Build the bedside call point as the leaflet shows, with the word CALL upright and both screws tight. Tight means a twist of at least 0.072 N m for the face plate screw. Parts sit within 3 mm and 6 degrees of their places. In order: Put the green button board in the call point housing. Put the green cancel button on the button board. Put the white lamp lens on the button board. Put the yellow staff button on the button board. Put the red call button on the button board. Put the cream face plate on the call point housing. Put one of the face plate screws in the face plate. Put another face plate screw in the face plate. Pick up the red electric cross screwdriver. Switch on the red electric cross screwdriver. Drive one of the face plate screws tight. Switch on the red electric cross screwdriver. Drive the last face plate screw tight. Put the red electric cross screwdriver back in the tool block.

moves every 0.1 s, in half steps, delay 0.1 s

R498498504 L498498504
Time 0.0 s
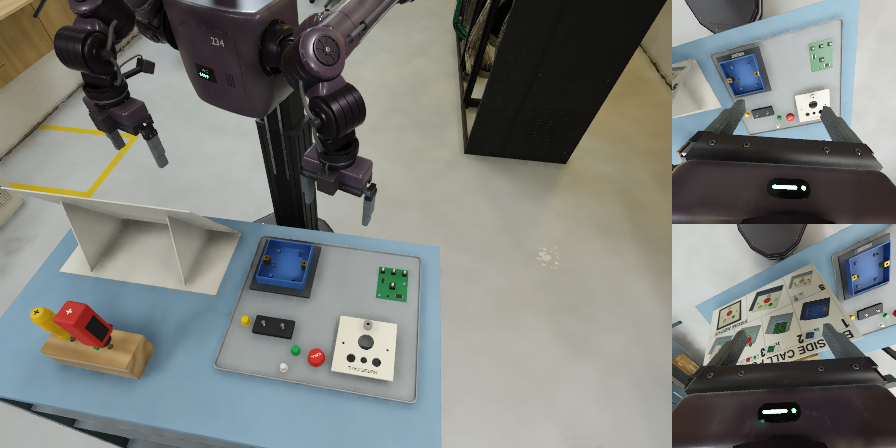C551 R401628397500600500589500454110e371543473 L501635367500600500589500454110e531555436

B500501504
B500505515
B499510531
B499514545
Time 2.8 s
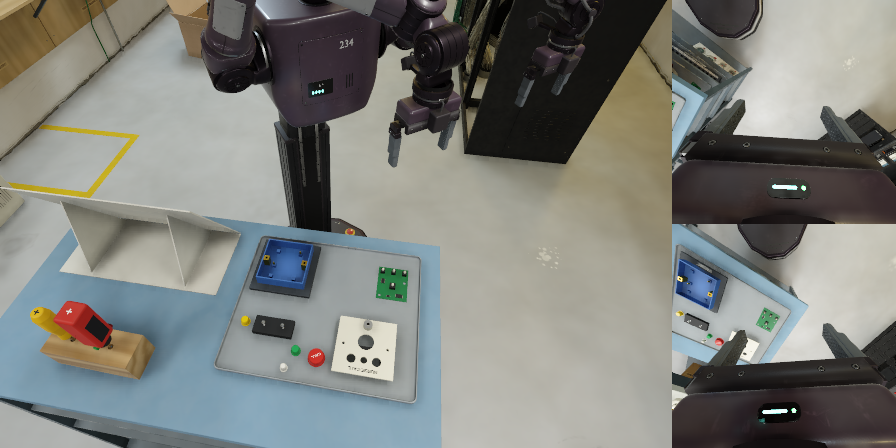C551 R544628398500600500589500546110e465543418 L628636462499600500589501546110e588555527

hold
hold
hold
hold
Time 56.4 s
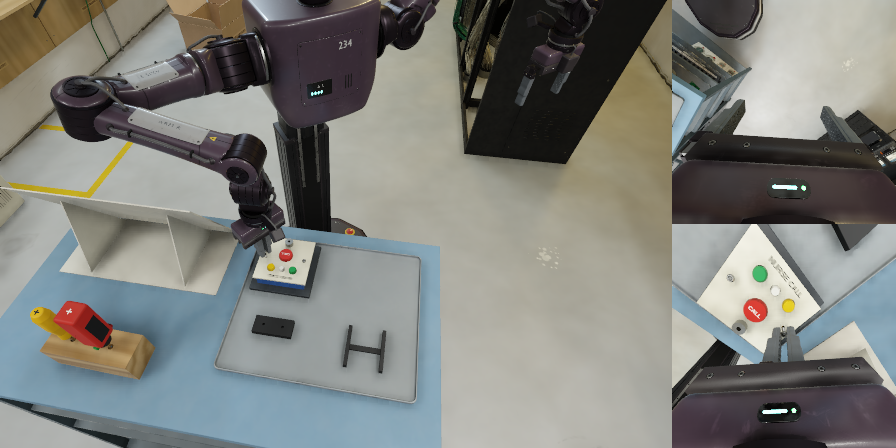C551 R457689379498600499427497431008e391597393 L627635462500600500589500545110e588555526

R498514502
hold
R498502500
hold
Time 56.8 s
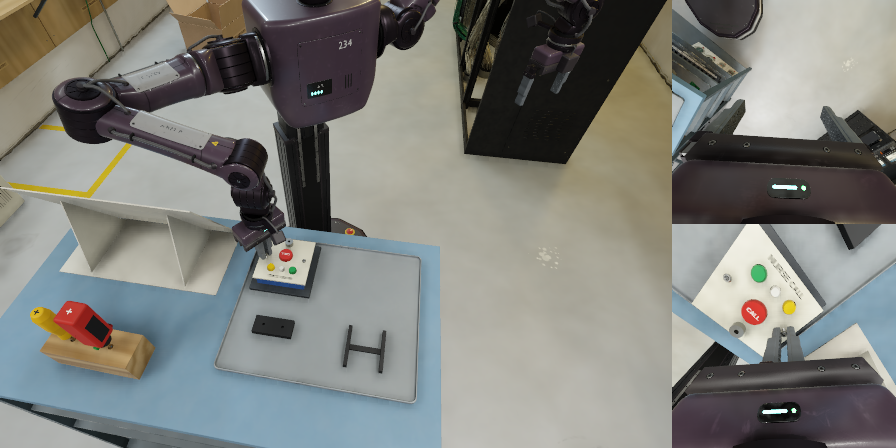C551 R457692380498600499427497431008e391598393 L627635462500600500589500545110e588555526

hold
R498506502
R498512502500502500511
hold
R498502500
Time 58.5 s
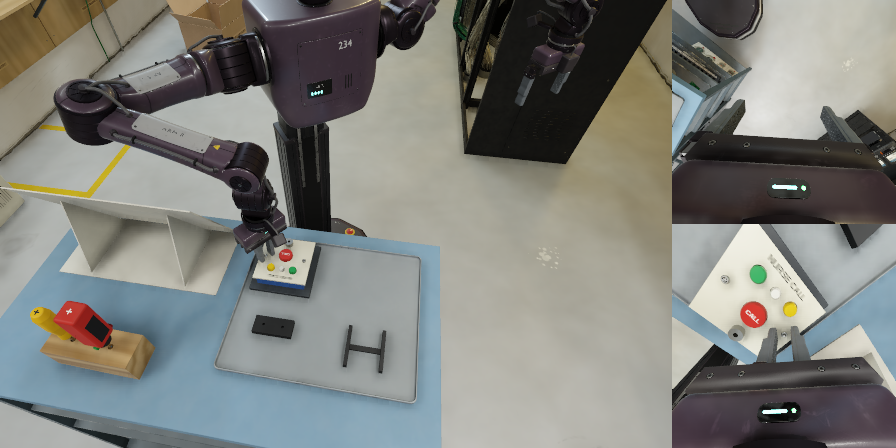C551 R457693380497600499427497432019e392598392 L627635462500600500589500545110e588555526

R500454502500500500540
R509434506500500500540
R521424514500500500540e513466495
R542448524500500500540
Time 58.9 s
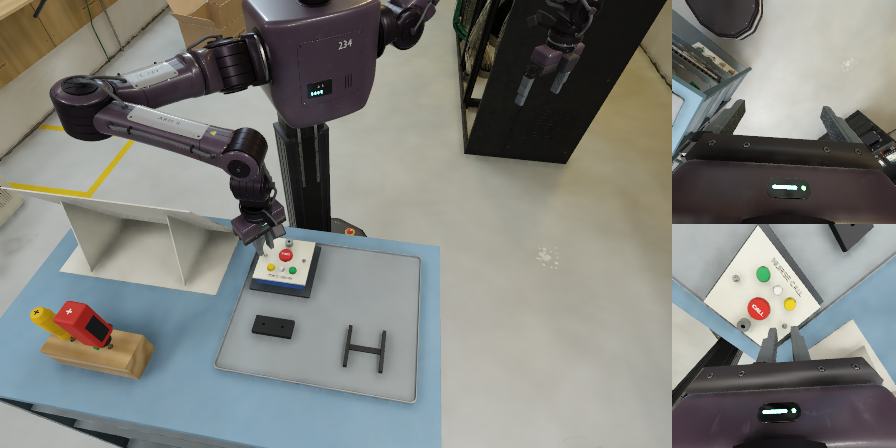C551 R459682381498600499427498432019e391594393 L627635462500600500589500545110e588555526

R557480531500500500540e558458466
R550506527500498500540e559462470
R532518516
R514514509
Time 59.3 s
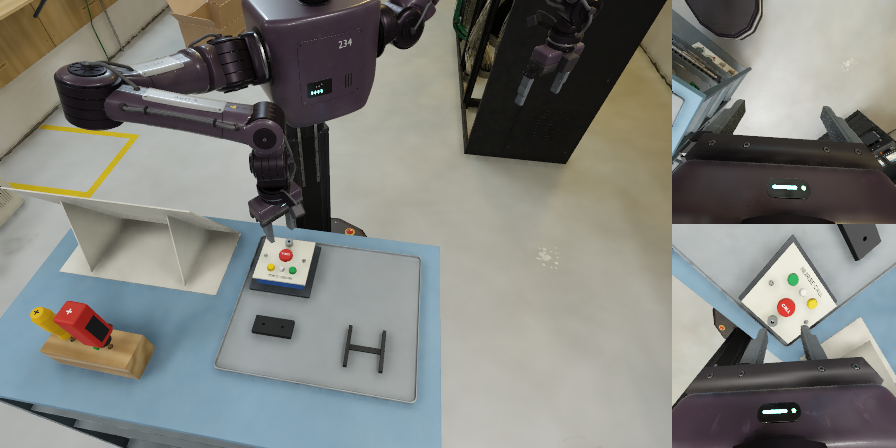C551 R470679386497600498427497431059e402587387 L627636462500600500589500545110e588555526

hold
hold
hold
hold
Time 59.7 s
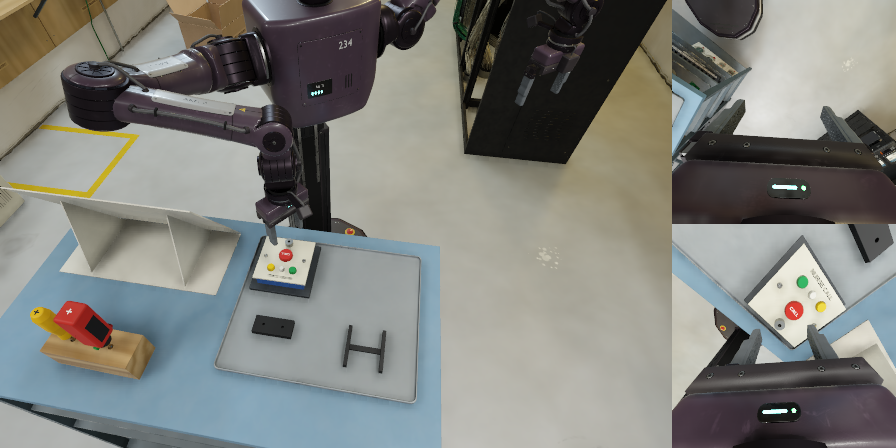C551 R471680387498600498427497431065e403587387 L627635462500600500589500545110e588555526

hold
hold
hold
R496500501
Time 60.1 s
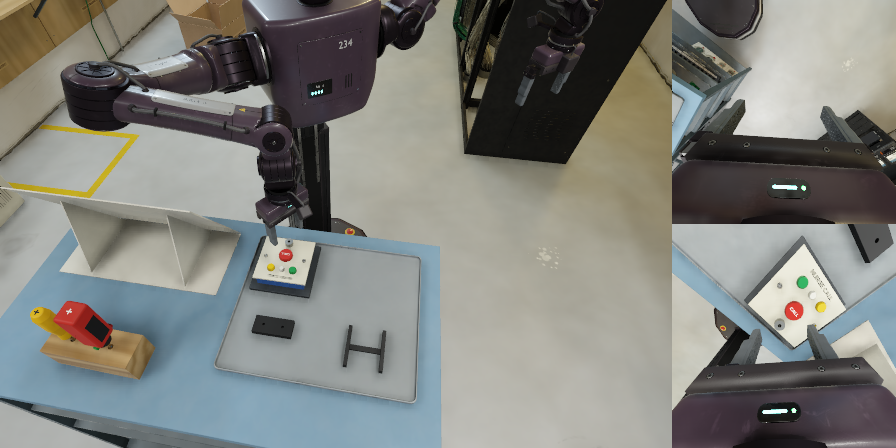C551 R471680387498600498427497431065e403587387 L627635462500600500589500545110e588555526

hold
hold
hold
B497501495
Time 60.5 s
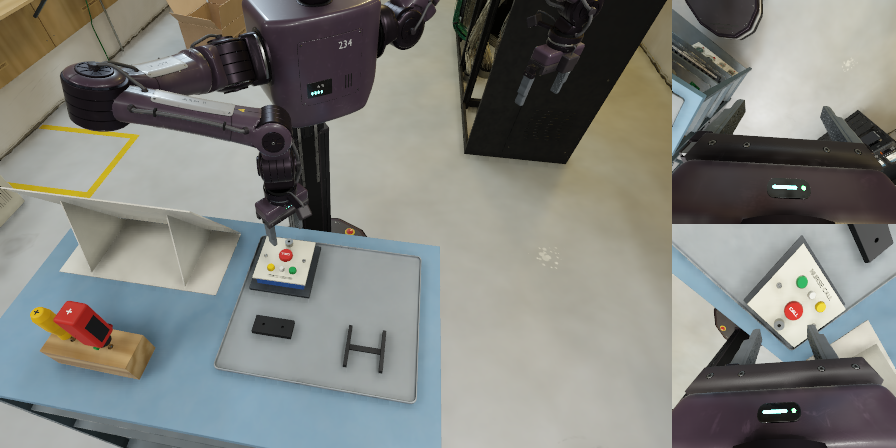C551 R471680386498600498427497431065e403587387 L627635462500600500589500545110e588555526

B491505481
B483510464
B478513454
B478512455
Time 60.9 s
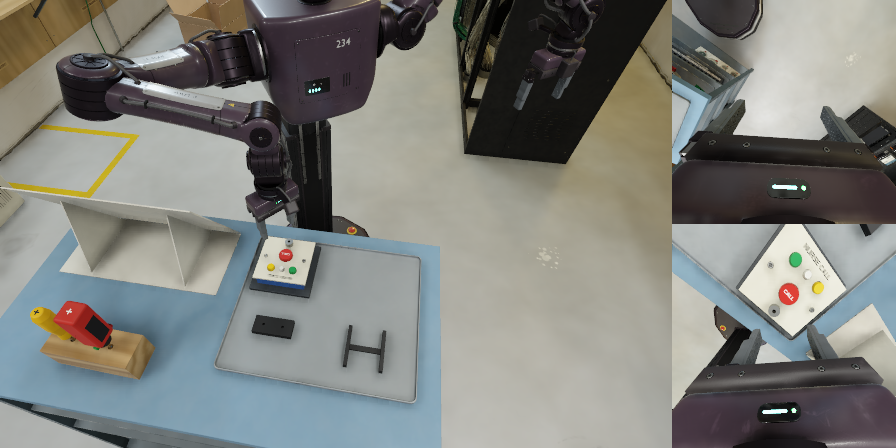C551 R461680395498600499421498439065e393587403 L624635455500600500593500537110e591555524

B483509467
B492504485
hold
hold
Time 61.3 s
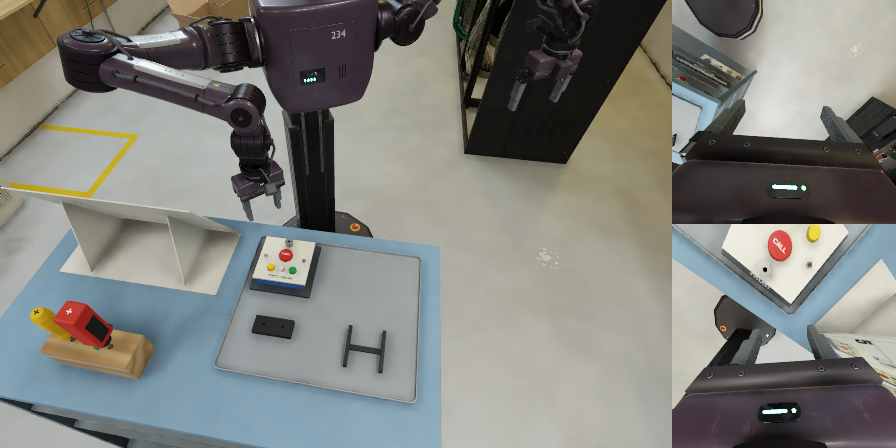C551 R456680403498600498418497444065e389587413 L622635453500600500595500531110e593555521

hold
hold
hold
hold
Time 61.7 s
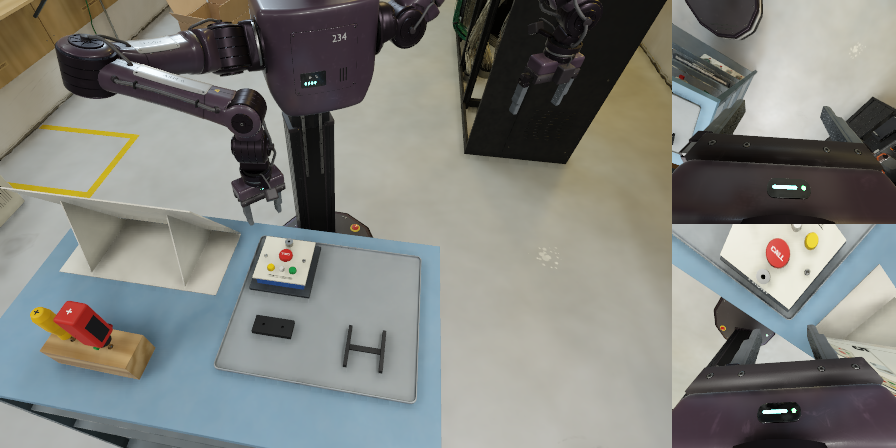C551 R456680402498600499418497443065e388587413 L622635452500600500595500531110e593555522

hold
hold
hold
R500468489503524501500
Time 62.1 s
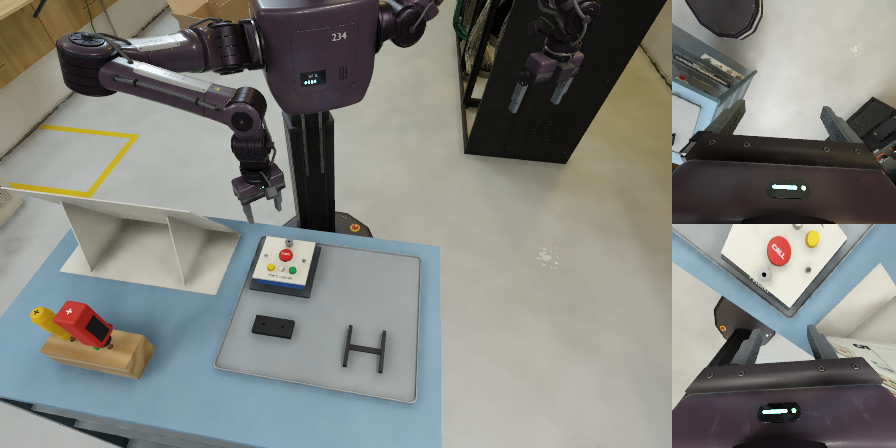C551 R456680402498600499418497443065e389587413 L622636452500600500595500531110e593555522

R504436477505552502500e514464503
R507416467508568504500e522436509
R509408462511576502500e527426516
R513402459511580500500e527430520
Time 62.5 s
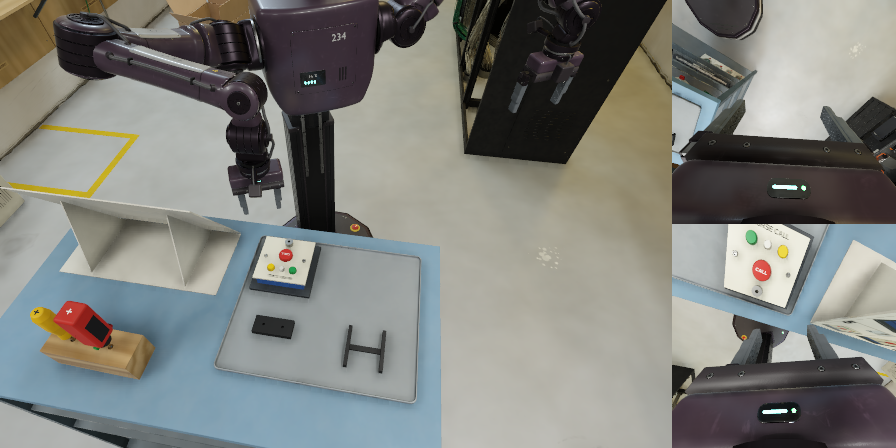C551 R458663395497600506401498488065e392575415 L622635452500600500595500531110e593555522

R511402460510580498500e525438523
R507404457510580498500e524444523
R502408452509580497500e521458518
R489418442509580495500e516468515
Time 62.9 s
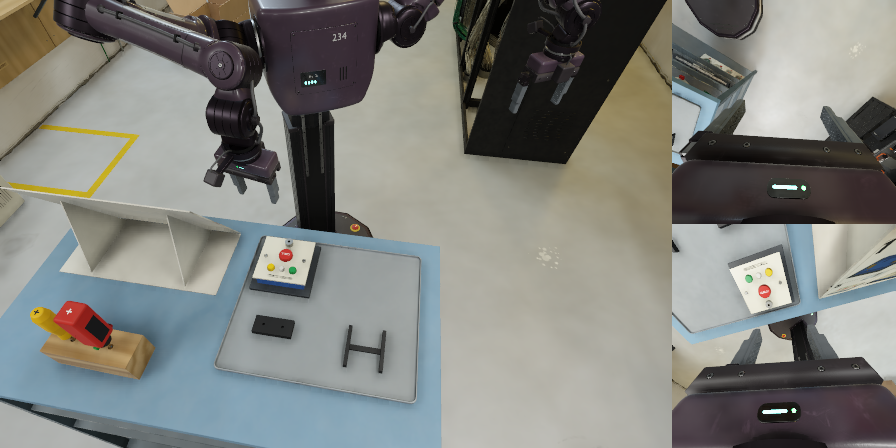C551 R460642384505599514412498548065e397563421 L622635452500600500595500531110e593555522

R476430430508578493500e510480509
R459450424507578491500e498500501
R444470418505580490500e488516496
R435486417503580490500
